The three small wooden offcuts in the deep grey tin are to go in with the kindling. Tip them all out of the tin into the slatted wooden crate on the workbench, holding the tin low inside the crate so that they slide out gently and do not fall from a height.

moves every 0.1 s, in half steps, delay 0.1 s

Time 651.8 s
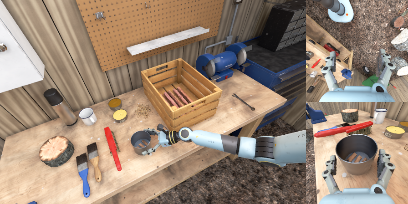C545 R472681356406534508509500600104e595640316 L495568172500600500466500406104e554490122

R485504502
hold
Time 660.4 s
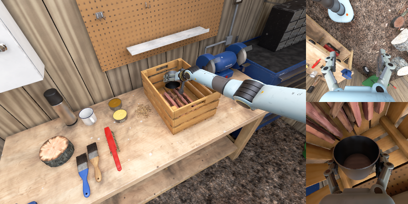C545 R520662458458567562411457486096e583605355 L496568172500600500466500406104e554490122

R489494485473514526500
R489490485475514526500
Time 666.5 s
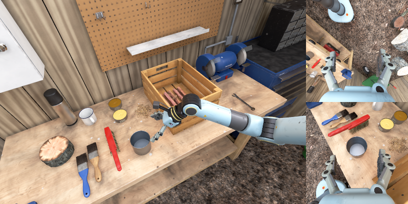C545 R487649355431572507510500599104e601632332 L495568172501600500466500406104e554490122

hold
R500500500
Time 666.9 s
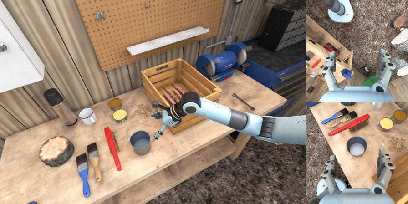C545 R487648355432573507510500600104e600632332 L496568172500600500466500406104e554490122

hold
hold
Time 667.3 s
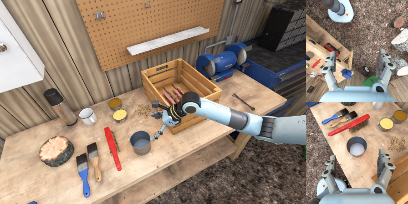C545 R487648355432573507510500600104e600632333 L496568172500600500466500406104e554490122

done
